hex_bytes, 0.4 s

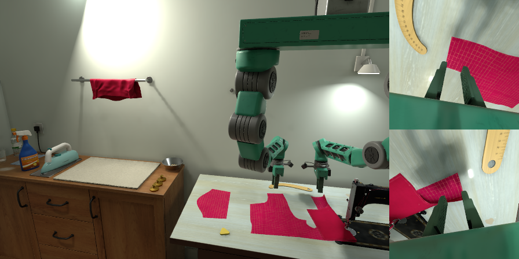R 668 638 1112, 4 100 -7, 33 6 94, 32. L 441 634 1153, 0 100 0, -9 0 -100, 32. Base. Camera 1448, 0 25 97, 100 1 0

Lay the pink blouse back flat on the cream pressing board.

8308408FC78F8606B9B018457F395C800800800B21800800800
